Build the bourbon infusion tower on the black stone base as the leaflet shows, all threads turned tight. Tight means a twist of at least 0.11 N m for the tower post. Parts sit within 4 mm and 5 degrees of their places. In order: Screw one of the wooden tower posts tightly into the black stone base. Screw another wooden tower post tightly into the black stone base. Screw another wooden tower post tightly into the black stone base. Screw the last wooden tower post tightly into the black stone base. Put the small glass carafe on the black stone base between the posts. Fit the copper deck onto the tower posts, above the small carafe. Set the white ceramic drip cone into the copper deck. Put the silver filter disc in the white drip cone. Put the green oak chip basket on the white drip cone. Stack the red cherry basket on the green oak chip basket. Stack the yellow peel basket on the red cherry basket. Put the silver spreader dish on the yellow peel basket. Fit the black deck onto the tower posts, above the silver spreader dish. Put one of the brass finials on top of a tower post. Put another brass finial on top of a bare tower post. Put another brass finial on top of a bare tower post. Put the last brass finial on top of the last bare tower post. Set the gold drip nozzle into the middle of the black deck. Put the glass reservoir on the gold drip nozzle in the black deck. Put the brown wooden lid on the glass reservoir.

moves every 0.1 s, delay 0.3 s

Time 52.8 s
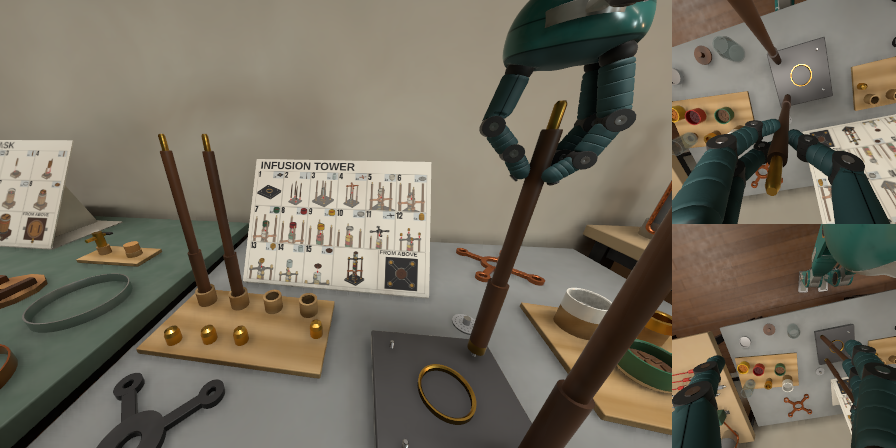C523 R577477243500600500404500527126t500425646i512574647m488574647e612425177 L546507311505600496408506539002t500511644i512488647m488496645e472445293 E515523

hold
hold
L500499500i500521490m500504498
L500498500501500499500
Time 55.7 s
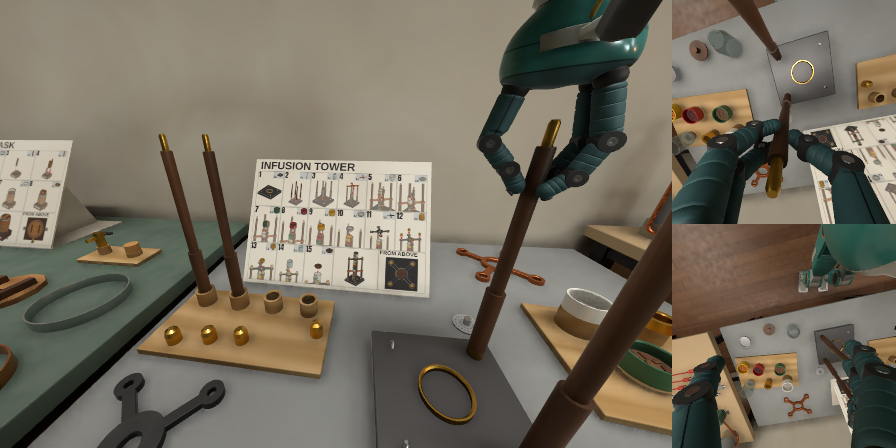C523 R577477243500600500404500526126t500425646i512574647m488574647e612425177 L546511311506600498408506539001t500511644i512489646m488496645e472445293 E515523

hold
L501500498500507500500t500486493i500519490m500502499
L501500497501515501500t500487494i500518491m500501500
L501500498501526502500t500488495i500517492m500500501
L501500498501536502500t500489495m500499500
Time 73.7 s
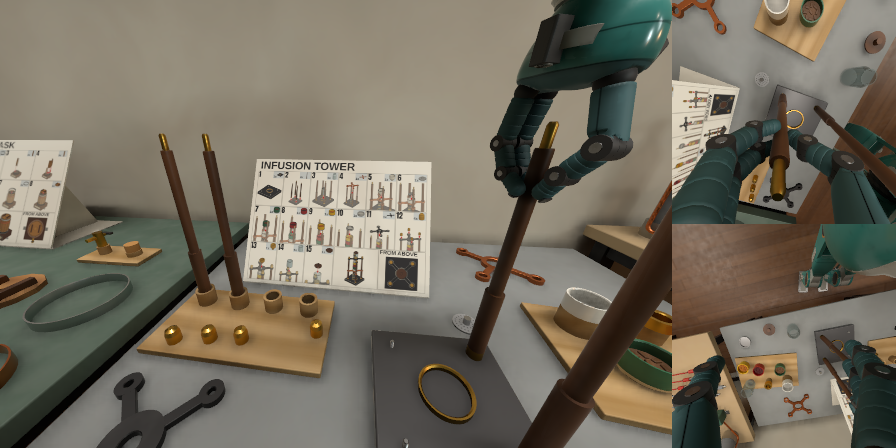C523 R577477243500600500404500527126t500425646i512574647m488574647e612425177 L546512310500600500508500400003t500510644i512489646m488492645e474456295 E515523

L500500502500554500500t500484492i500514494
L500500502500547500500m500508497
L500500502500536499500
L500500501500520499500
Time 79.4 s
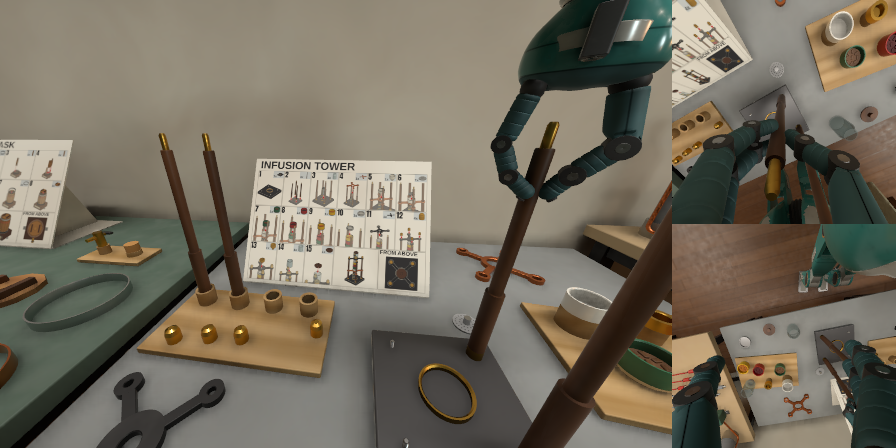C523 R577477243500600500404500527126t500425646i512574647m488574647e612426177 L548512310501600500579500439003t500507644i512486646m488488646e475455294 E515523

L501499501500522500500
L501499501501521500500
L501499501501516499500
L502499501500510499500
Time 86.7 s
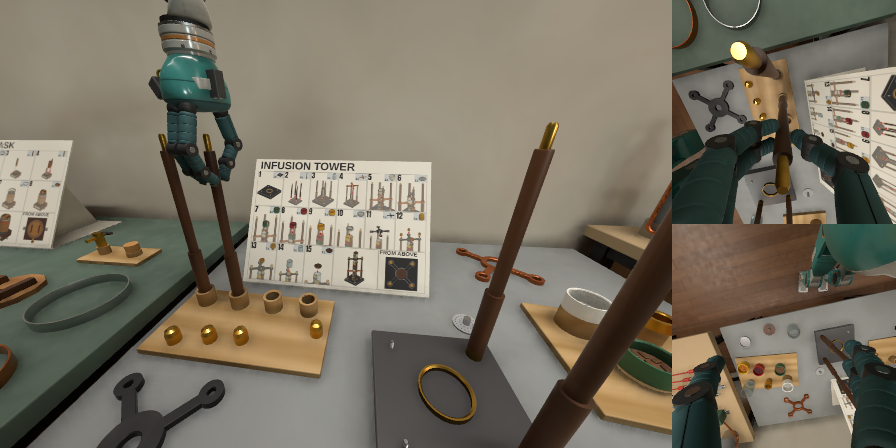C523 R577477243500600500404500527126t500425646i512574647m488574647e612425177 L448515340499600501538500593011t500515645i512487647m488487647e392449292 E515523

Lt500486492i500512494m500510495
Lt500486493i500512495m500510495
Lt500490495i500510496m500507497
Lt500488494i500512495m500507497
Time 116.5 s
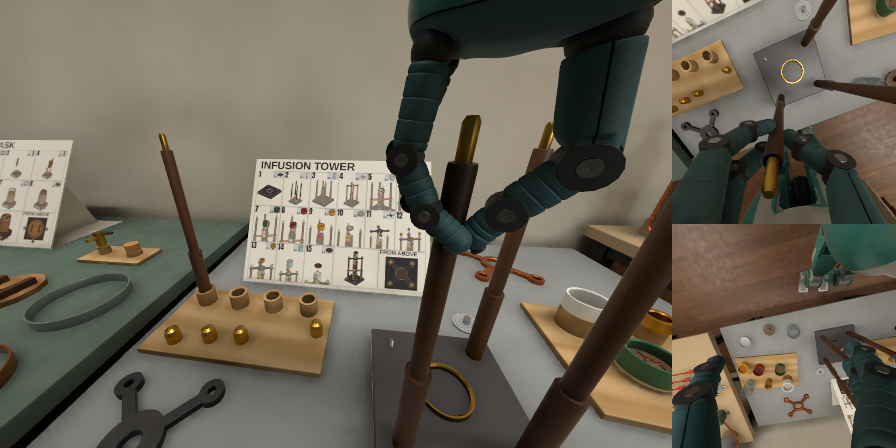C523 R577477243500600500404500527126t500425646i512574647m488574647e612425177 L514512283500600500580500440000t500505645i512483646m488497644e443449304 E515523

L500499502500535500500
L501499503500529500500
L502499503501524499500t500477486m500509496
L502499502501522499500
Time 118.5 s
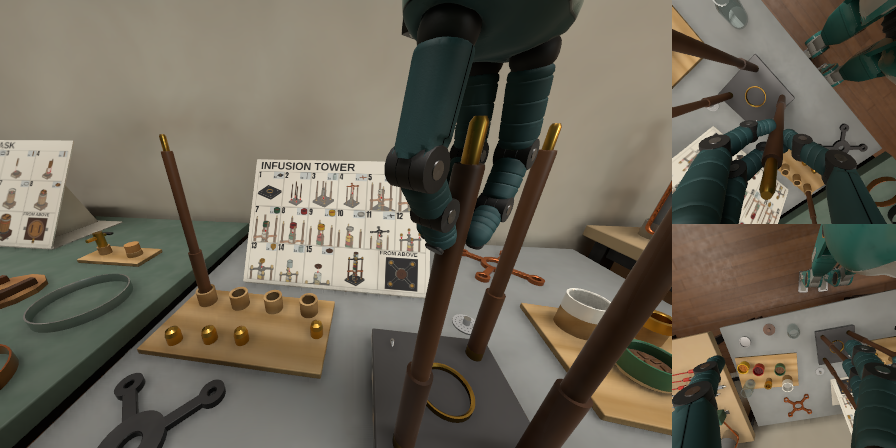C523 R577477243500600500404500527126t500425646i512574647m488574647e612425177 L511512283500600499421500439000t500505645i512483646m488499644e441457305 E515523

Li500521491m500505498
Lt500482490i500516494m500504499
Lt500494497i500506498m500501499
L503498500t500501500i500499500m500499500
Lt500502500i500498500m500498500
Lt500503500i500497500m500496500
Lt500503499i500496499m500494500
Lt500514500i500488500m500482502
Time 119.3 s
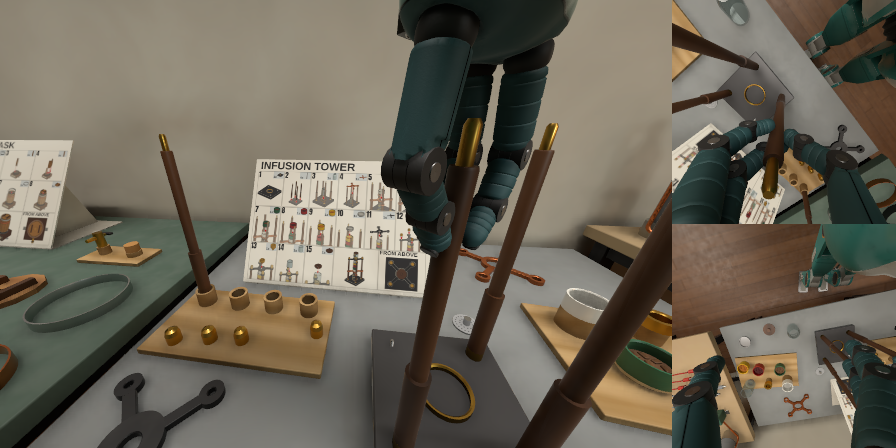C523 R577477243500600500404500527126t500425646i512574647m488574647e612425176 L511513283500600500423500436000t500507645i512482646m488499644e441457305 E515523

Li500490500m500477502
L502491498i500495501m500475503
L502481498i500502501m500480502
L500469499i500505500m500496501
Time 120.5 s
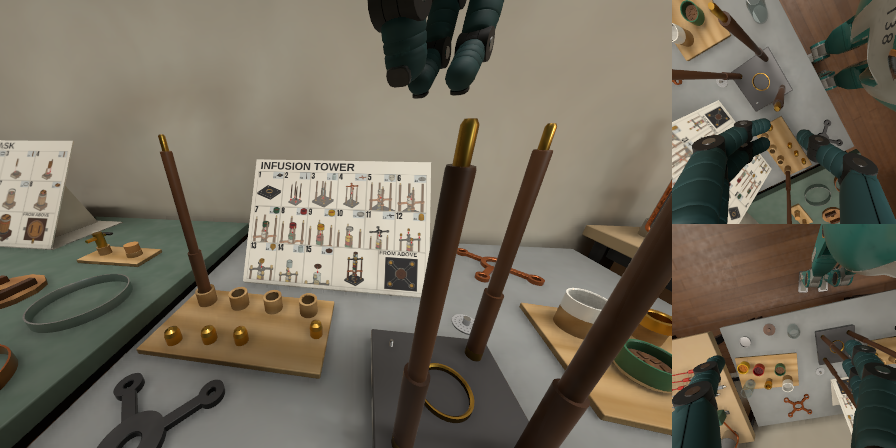C523 R577477243500600500404500527126t500425646i512574647m488574647e611425177 L506490286501600500435501424028t500523645i512477646m488477646e435445303 E515523

L472495519500466500500
L473495518500466500500
L474496518500466500500
L475496518500467500500
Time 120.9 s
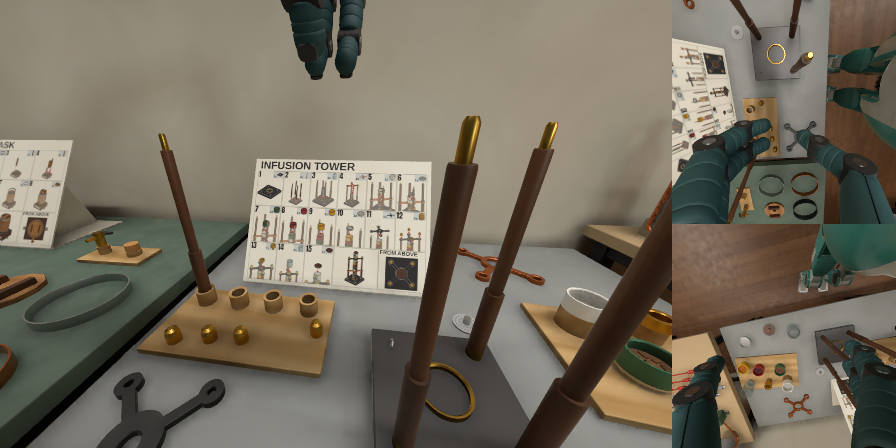C523 R577477243500600499404500527126t500425646i512574647m488574647e612425177 L493486296501600500478500402028t500523645i512478646m488477646e420441301 E515523

L476496517500466501500e479494490
L476497516500466501500e481494490
L477496516500466500500e481495490
L476497517500466500500
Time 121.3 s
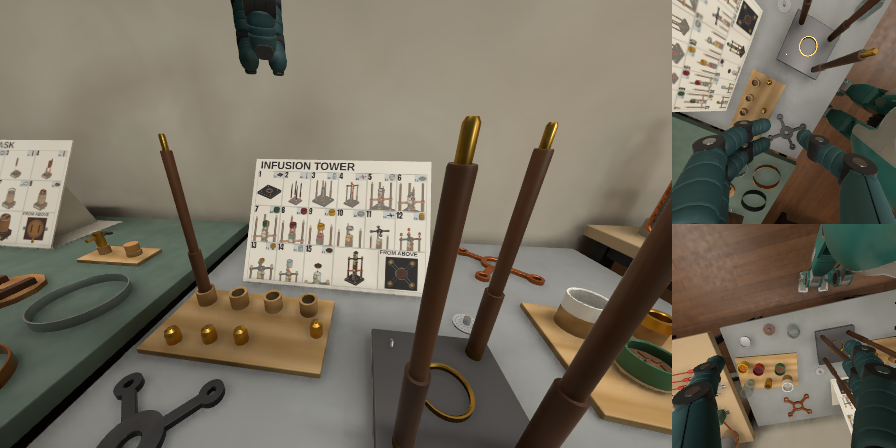C523 R577477243500600500404500527126t500425646i512574647m488574647e612425177 L480484304501600500535500406028t500523645i512478646m488477646e409440297 E515523

L477496517500466500500
L477497516501467500500
L477498517501467500500
L476498517500466500500
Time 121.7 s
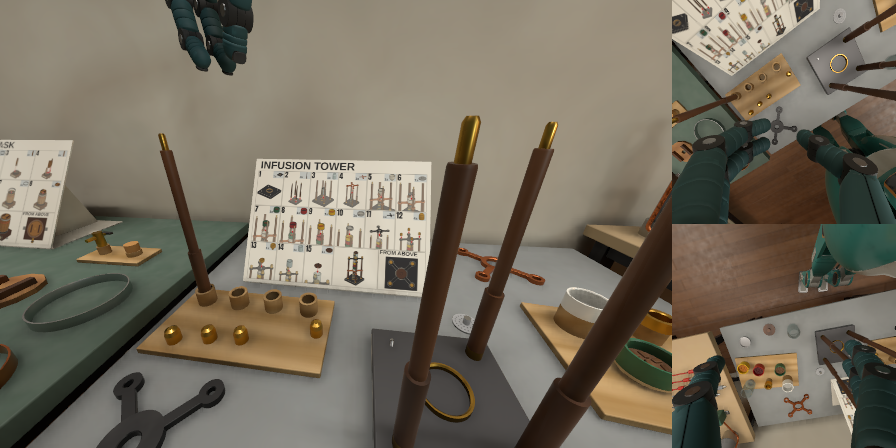C523 R577477243500600500404500527126t500425646i512574647m488574647e612425177 L470482311500600500576500435028t500523645i512478646m488477646e400438293 E515523

L476499518500466500500
L477500519500466500500e490497492
L477501520500466501500
L476502520500466501500
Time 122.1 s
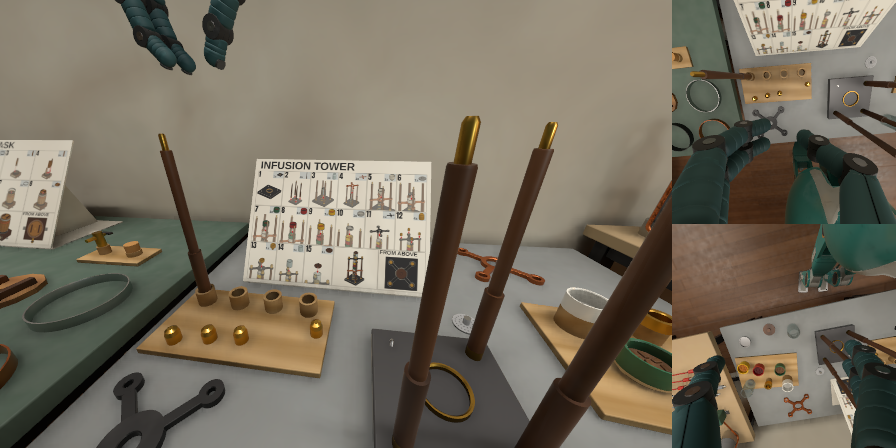C523 R577477243500600500404500527126t500425646i512574647m488574647e612425177 L461481318501600500597499475028t500523645i512478646m488477646e394438290 E515523

L474504520500466500500
L472505521501467500500
L471505522501467500500
L471509523501467500500
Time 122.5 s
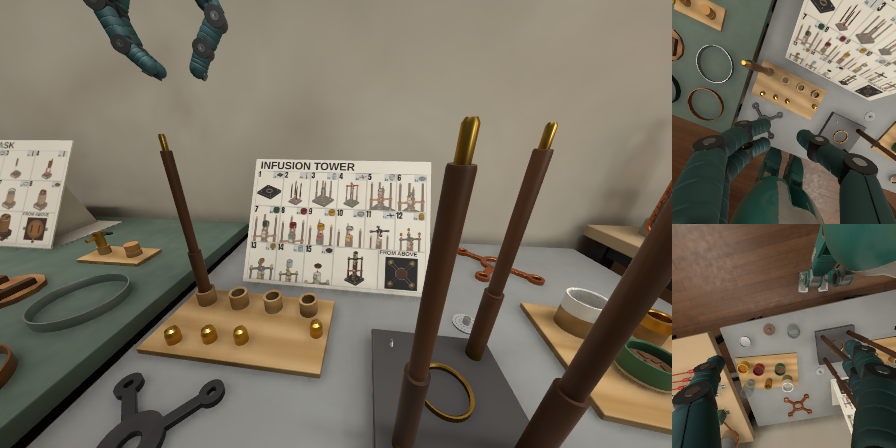C523 R577477243500600500404500527126t500425646i512574647m488574647e612425177 L449482327500600500595500532028t500523645i512478646m488477646e390438287 E515523

L471515523500469500500
L477520517500475500500
L486522510501482501500
L494515504501490501500
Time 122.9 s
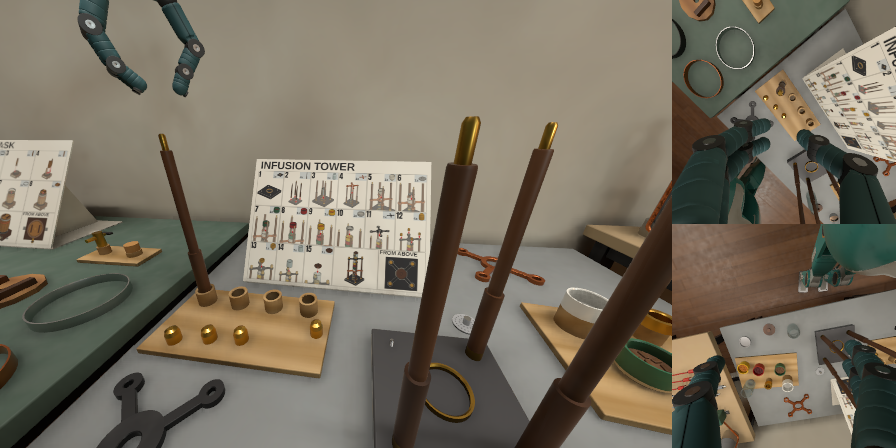C523 R577477243500600500404500527126t500425646i512574647m488574647e612425177 L437485337501600500568500573028t500523645i512478646m488477646e386440285 E515523

L499506501
hold
L501500500500500500500
hold
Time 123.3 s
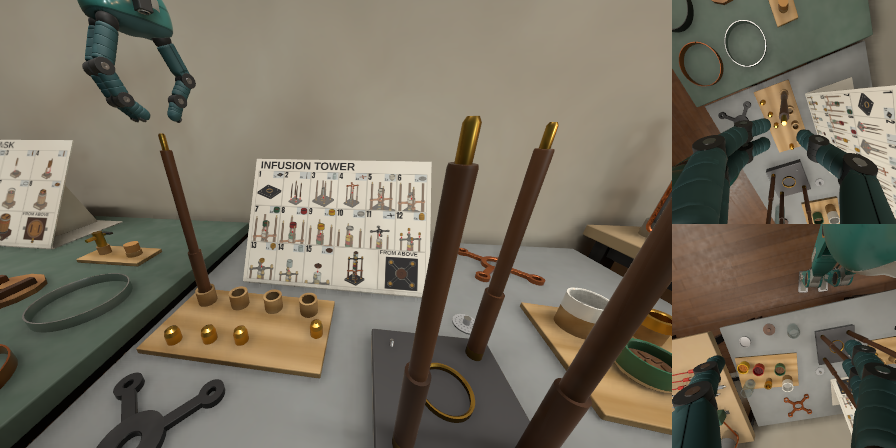C523 R577477243500600500404500527126t500425646i512574647m488574647e612425177 L431493341500600500550500587028t500523645i512478646m488477646e384443285 E515523

L500505501e500498499
L499513501
L499522501
L499529502
L500532502
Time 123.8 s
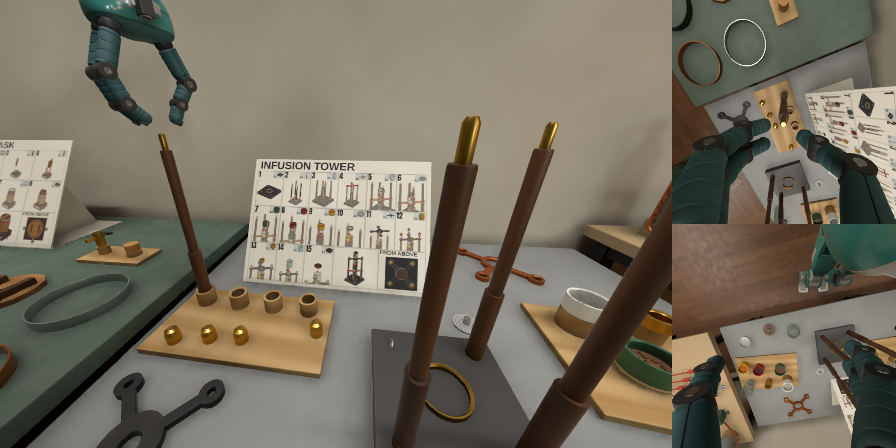C523 R577477243500600500404500527126t500425646i512574647m488574647e612425177 L432494341500600500549500587028t500523645i512478646m488477646e385443285 E515523

L501533501
L500528500
L500522499
L500513500500500499500
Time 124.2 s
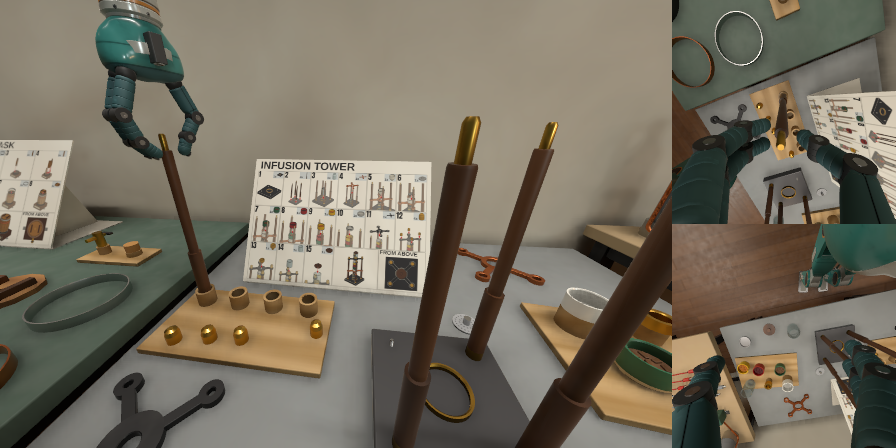C523 R577477243500600500404500527126t500425646i512574647m488574647e612425177 L431507342500600500549500587028t500523645i512478646m488477646e384446285 E515523

L500506500
hold
hold
Lt500499500i500501500m500501500
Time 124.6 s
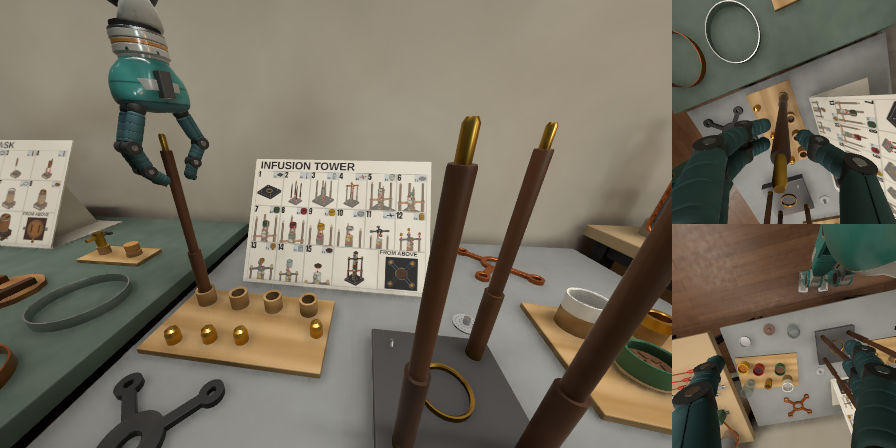C523 R577477243500600500404500527126t500425646i512574647m488574647e612425177 L431515342500600500549500587028t500523645i512478646m488478646e383450286 E515523

Lt500496500i500505500m500504500
L500500499
Lt500496500i500505500m500504500
Lt500496500i500505500m500504500
Lt500496500i500505500m500504500
Lt500496500i500505500m500504500
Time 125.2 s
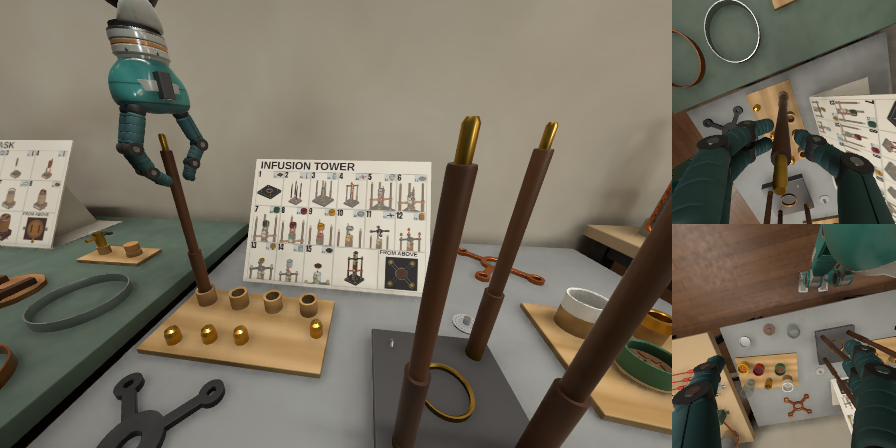C523 R577477243500600500404500527126t500425646i512574647m488574647e612425177 L431515341501600500549500587021t500519645i512482646m488481646e383450286 E515523

Lt500496500i500505500m500504500
Lt500498500i500501500m500504500
Lt500501500m500504500
Lt500494498i500506498m500503499
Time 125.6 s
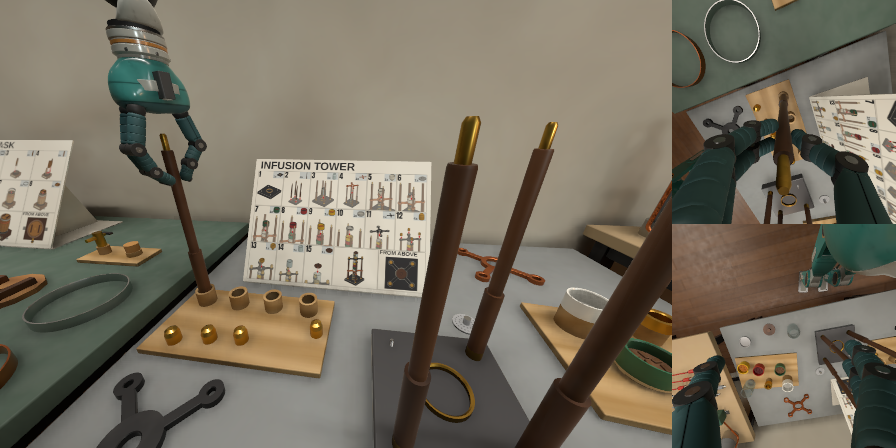C523 R577477243500600500404500527126t500425646i512574647m488574647e612425177 L431515341501600500549500587012t500515645i512486647m488485646e383450286 E515523

Lt500484493i500514495m500509496
Lt500476487i500520491m500515492
Lt500478488i500521490m500514493
Lt500480490i500523490m500507497
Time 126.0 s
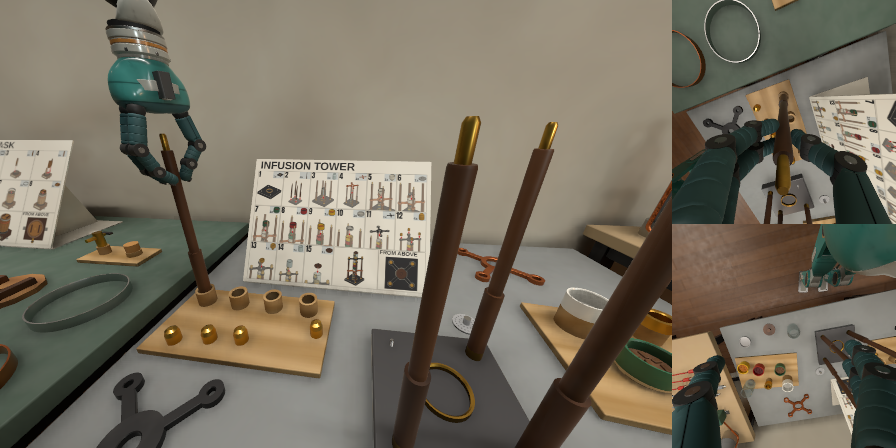C523 R577477243500600500404500527126t500425646i512574647m488574647e612425177 L431515341500600500549500587009t500514645i512487647m488489646e383450286 E515523

Li500524489m500500501
Lt500482491m500498502
Lt500484492i500520492m500502499
Lt500486493i500518493
L500499500t500487493i500520491m500502499
L500493500t500486493i500521491
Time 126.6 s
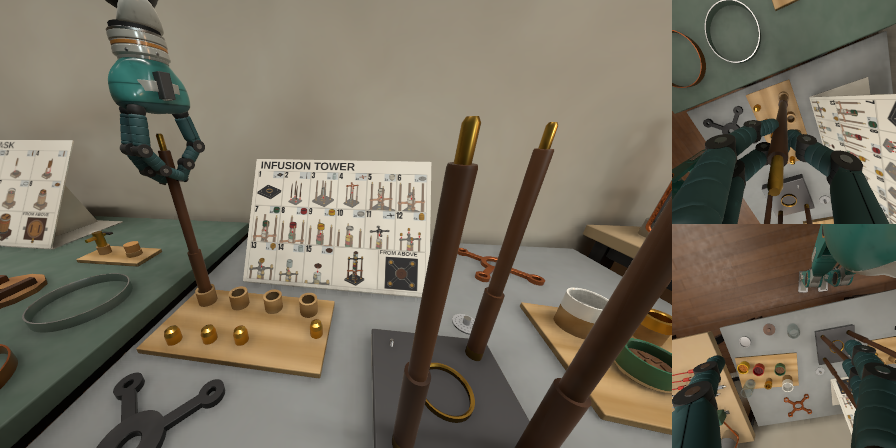C523 R577477243500600500404500527126t500425646i512574647m488574647e612425177 L431515341500600500549500587000t500509644i512486647m488499642e383450286 E515523

L500484500499500500500
L502475500499499501500
L507468498500497501500
L519469493500491500500e509486502
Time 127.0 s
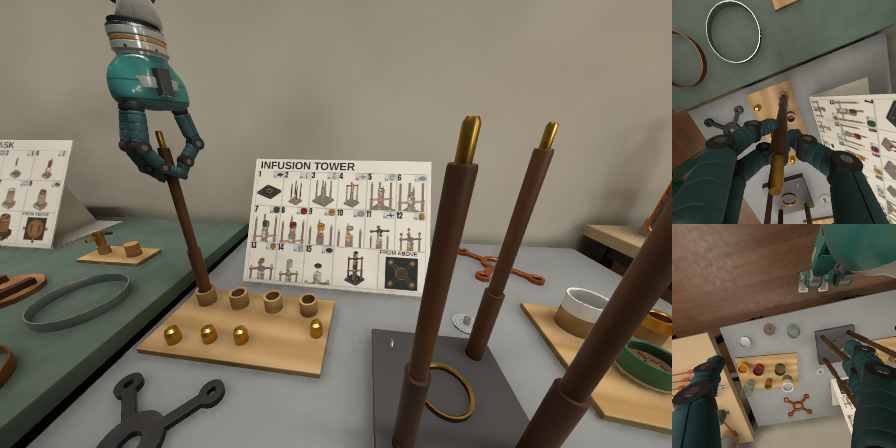C523 R577477243500600500404500527126t500425646i512574647m488574647e612425177 L431513341500600500549500587000t500510644i512486647m488500641e383449286 E515523

L533475487499485500500e515486506
L545480483499479500500e521488511
L553483480500473500500e526488513
L556485479499469500500
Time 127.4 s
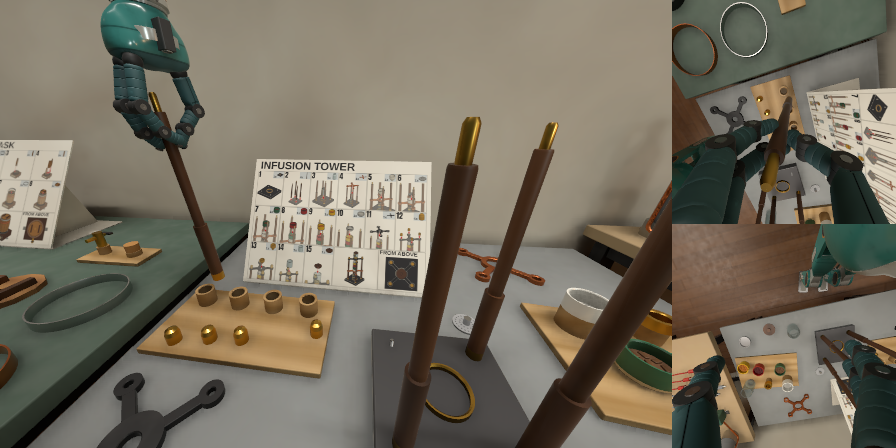C523 R577477243500600500404500526126t500425646i512574647m488574647e612425177 L437501339500600499541501591000t500510644i512486647m488500641e386445286 E515523

L556484479499467500500
L554489480499466500500
L554491480500465499500
L555494482500465499500
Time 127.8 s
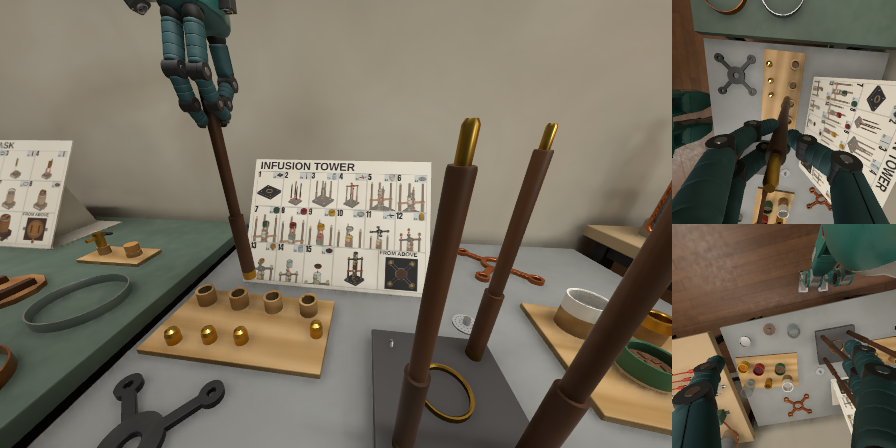C523 R577477243500600500404500526126t500425646i512574647m488574647e611425176 L460494331500600497501503600000t500510644i512486647m488500641e396440291 E515523

L556497482499465499500e542487507
L558500483499466499500
L559502483500468499500
L555507483500472499500i500522490
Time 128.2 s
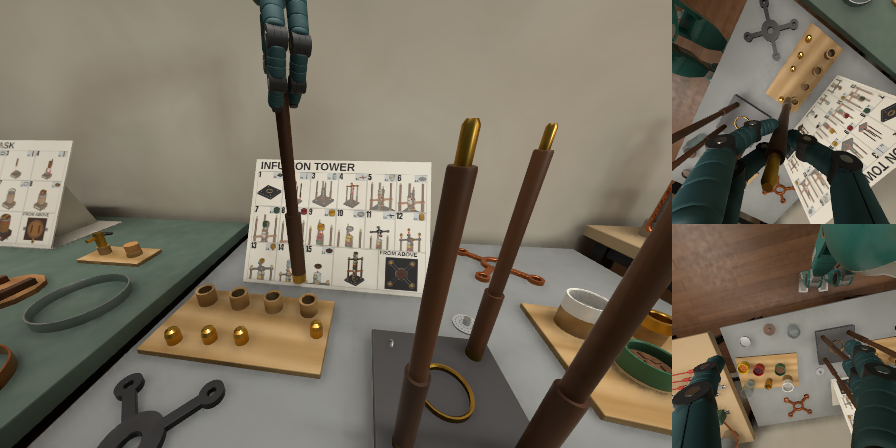C523 R577477243500600500404500527126t500425646i512574647m488574647e611425177 L483490323501600497452503588000t500510644i512486647m488500641e412435296 E515523

L548512485500477498500
L535519490500484498500
L519524495500490499500
L507522498
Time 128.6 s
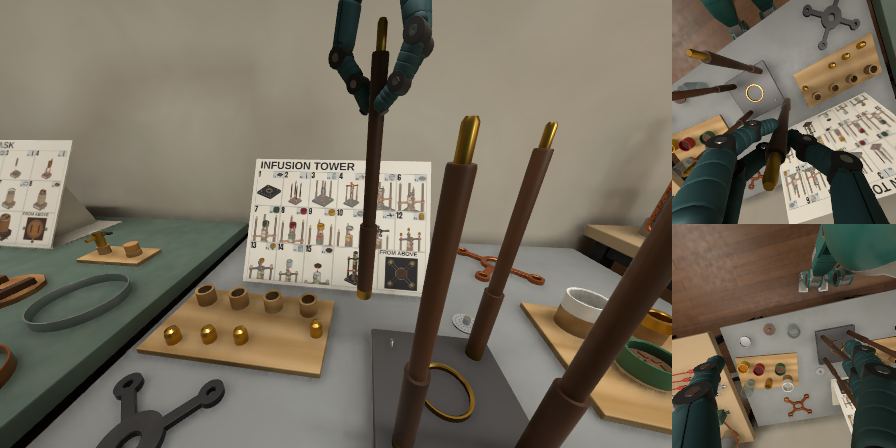C523 R577477243500600500404500527126t500425646i512574647m488574647e612425177 L508492316503600497419504558000t500510644i512486647m488500641e432431298 E515523

L501515499
L500510500
L500508500
L500508500500499500500
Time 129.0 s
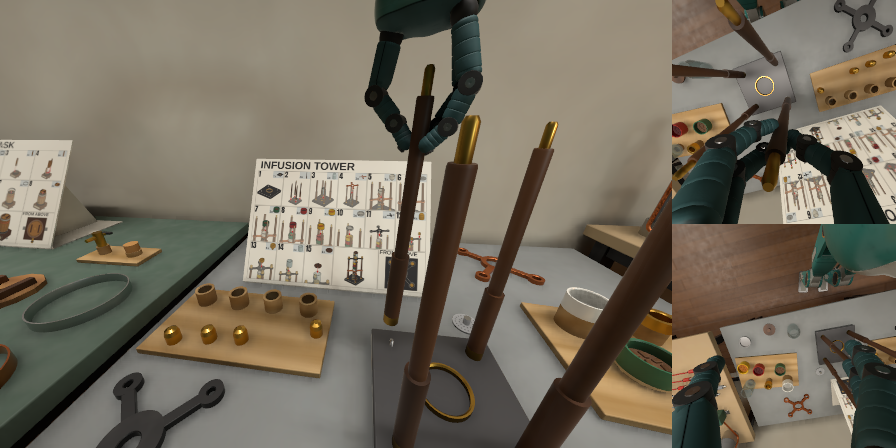C523 R577477243500600500404500527126t500425646i512574647m488574647e612425177 L515501313504600497412505547000t500510644i512486647m488500641e441434299 E515523

L500508500
L500505500
hold
hold
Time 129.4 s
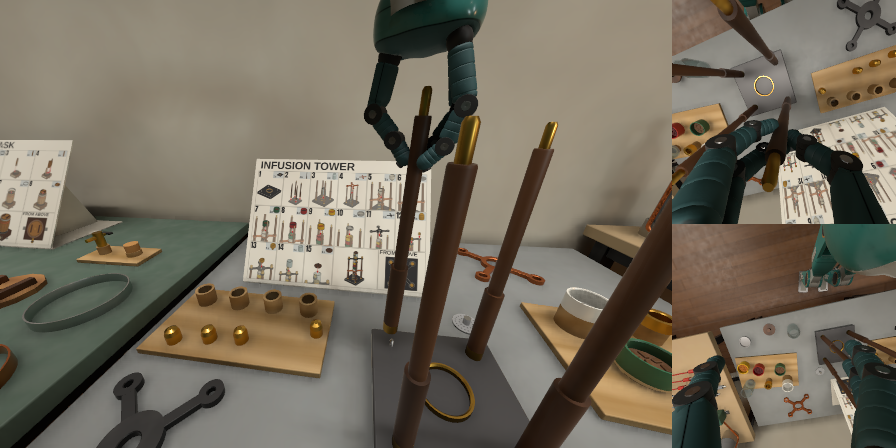C523 R577477243500600500404500527126t500425646i512574647m488574647e612425177 L515505314504600497412505546000t500510644i512486647m488500641e441436300 E515523

L500500501499501499500t500487494i500523490
L500501502498500499500
L500502503497500499500
L501502504497500499500
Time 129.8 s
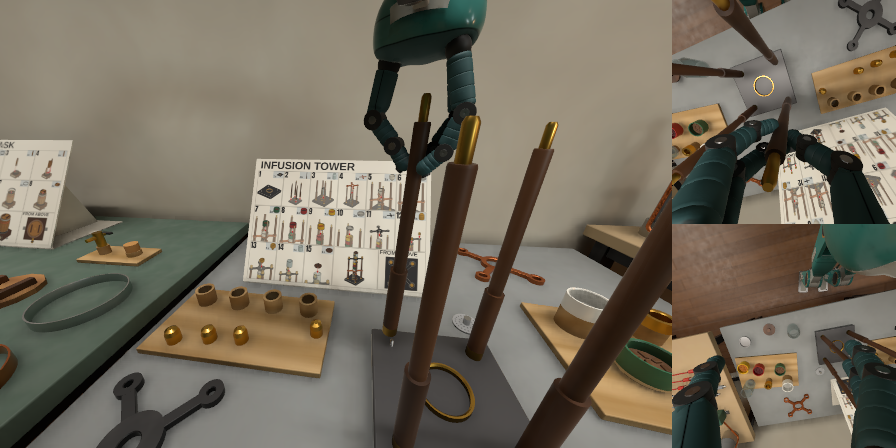C523 R577477243500600500404500527126t500425646i512574647m488574647e612425177 L515506314504600497412505547000t500510644i512486647m488500641e442437300 E515523

L501502504497500499500
L500502502497500499500
L500501501
L500501501
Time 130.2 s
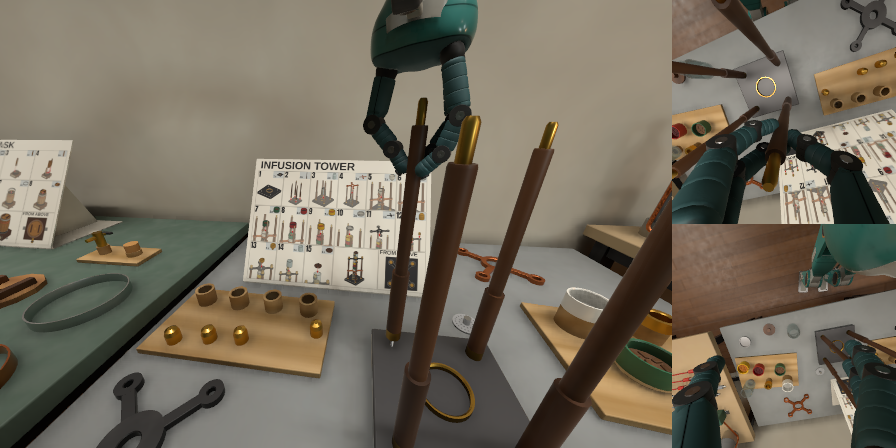C523 R577477243500600500404500527126t500425646i512574647m488574647e612425177 L516507315506600493412509546000t500510644i512486647m488500641e441439301 E515523

L500501500
L500502500
hold
hold
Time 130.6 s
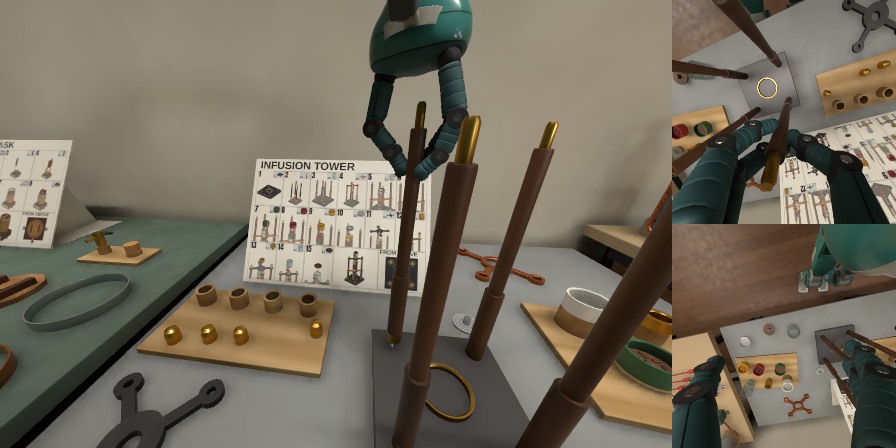C523 R577477243500600500404500527126t500425646i512574647m488574647e612425177 L516507315507599491412510546000t500510644i512486647m488500641e441440301 E515523

hold
L499499500
L497500501
L496500501
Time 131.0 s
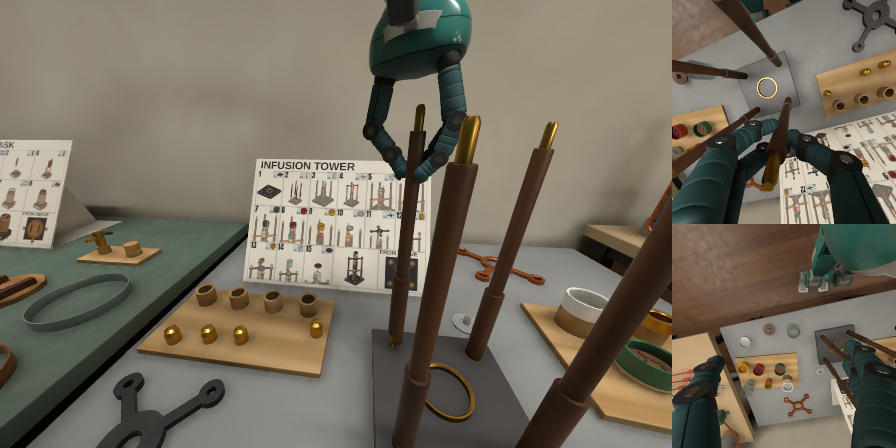C523 R577477243500600500404500527126t500425646i512574647m488574647e612425177 L516508315507599491412510546000t500510644i512486647m488500641e441440301 E515523

L498501500
L499503500i500523489
L500505500
L500505500
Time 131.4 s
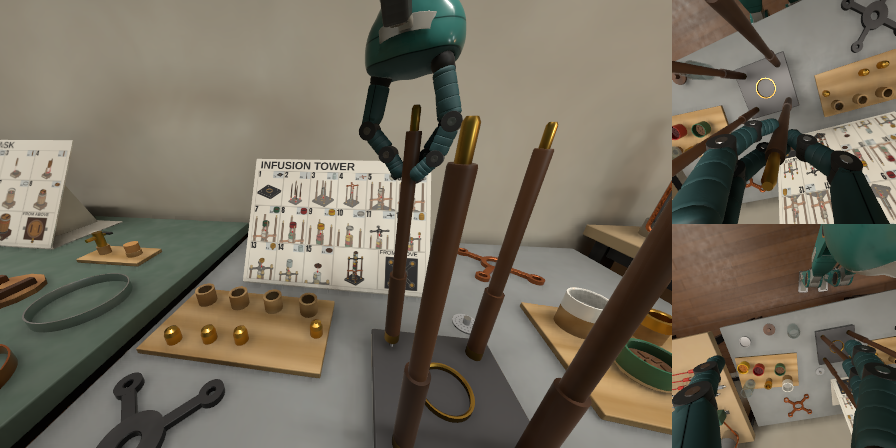C523 R577477243500600500404500527126t500425646i512574647m488574647e612425177 L515508316507599491412510546000t500510644i512486647m488500641e440440302 E515523

L500505500
L500506500
L500505500
L500503500
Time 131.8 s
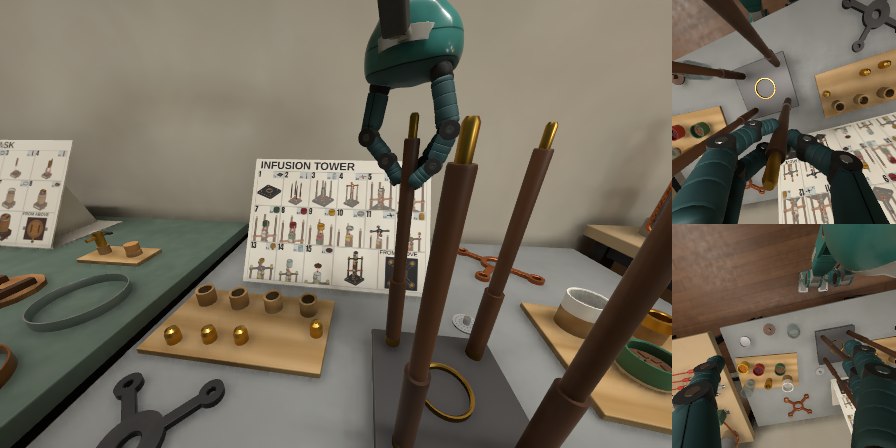C523 R577477243500600500404500527126t500425646i512574647m488574647e612425177 L514510316507599491412510546000t500510644i512486647m488500641e440441302 E515523

L498499500t500489496i500525488m500504499
hold
L498500501
hold
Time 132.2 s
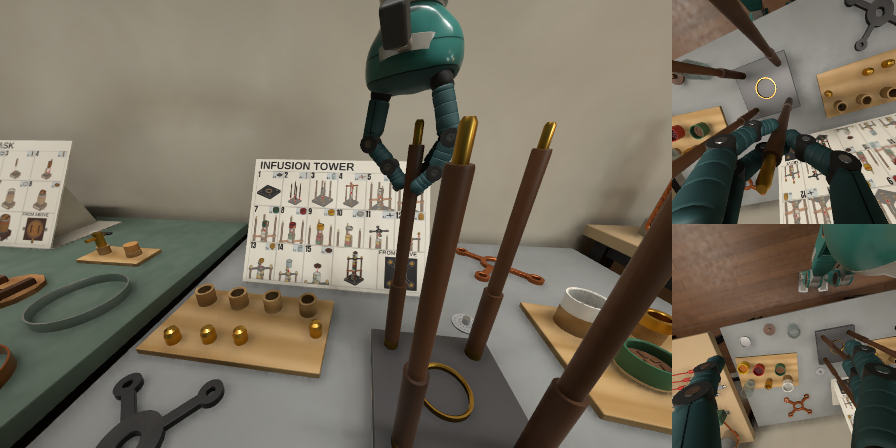C523 R577477243500600500404500526126t500425646i512574647m488574647e611425177 L515511316507599491412511546000t500508644i512486647m488499641e440442302 E515523

hold
hold
L498500500501507501500t500490495i500522489m500503498
L500501499503515502500t500492496i500521490m500502499
L500501499503525502500t500493497i500520491m500501499
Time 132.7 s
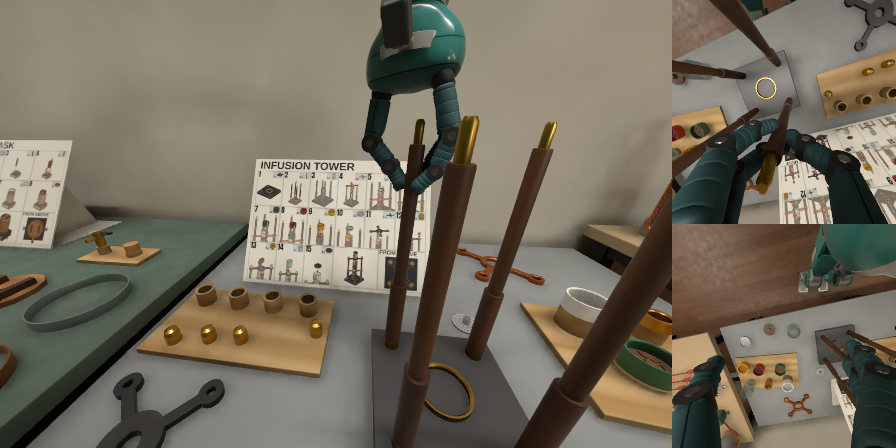C523 R577477243500600500404500527126t500425646i512574647m488574647e612425177 L515511316507599491412510546000t500509645i512486648m488500642e441442302 E515523

L500501499503535502500t500493497i500519491
L500501499504546501500m500499500
L500501499504554500500t500493497
L499501499504557500500i500518492
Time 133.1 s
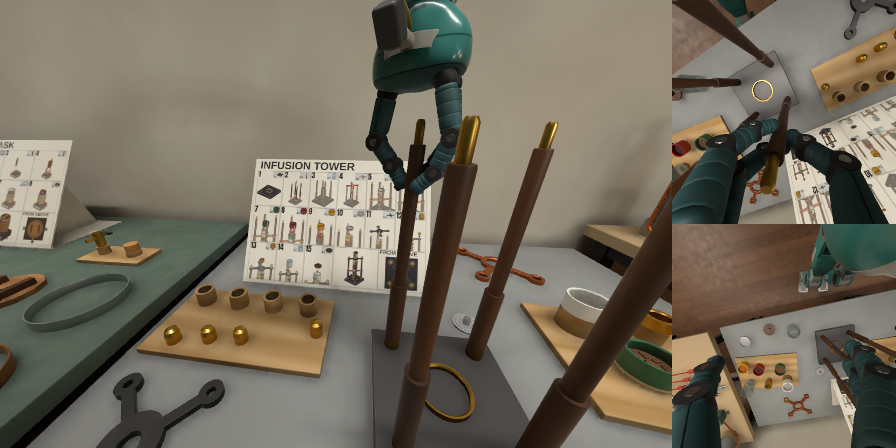C523 R577477243500600500404500527126t500425646i512574647m488574647e612425177 L516511315504600493423507564000t500509645i512486647m488500642e443442302 E515523

L499501499503558500500
L499501499502559500500
L498501500501558500500
L498501500500558500500
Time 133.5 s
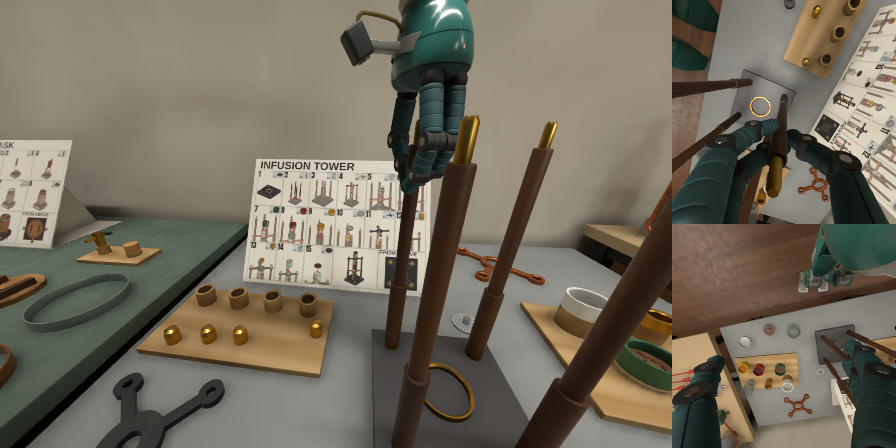C523 R577477243500600500404500527126t500425646i512574647m488574647e611425177 L516511315500600498487502599000t500510645i512487647m488500641e444445303 E515523

L498501500500558500500
L498501500500558500500
L498501500500559500500
L497501501500558500500
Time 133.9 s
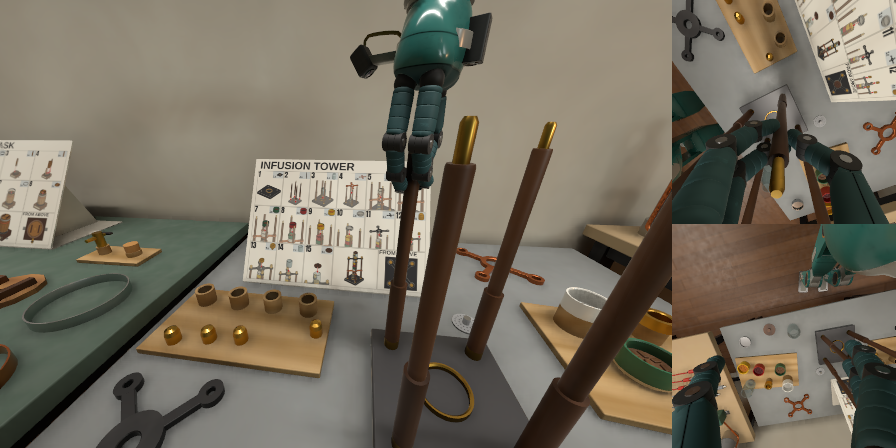C523 R577477243500600500404500527126t500425646i512574647m488574647e611425177 L517511315500600500567500575000t500510645i512487647m488501641e444448304 E515523

L497501501500558500500
L497501501500558500500
L497501501500558500500
L498501501500558500500e498503501
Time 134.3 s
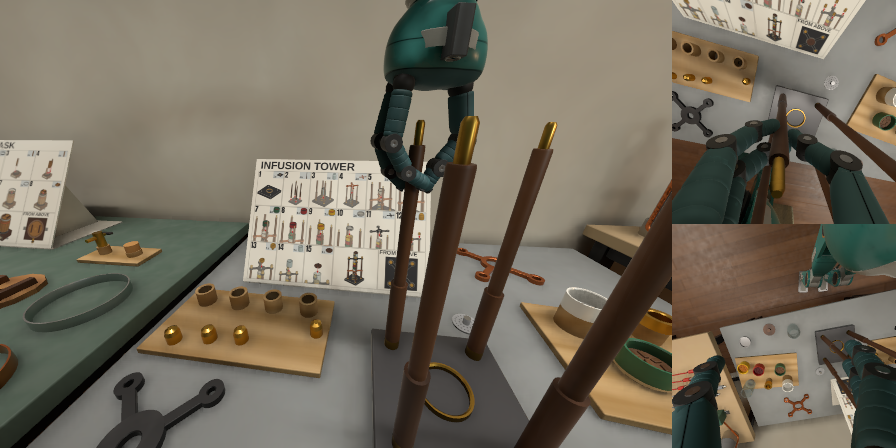C523 R577477243500600500404500527126t500425646i512574647m488574647e612425177 L517511314500600499600500498000t500511645i512488647m488501641e444452304 E515523

L498500501500558500500
L498500501500558500500
L498501502500558500500
L498501502500558500500
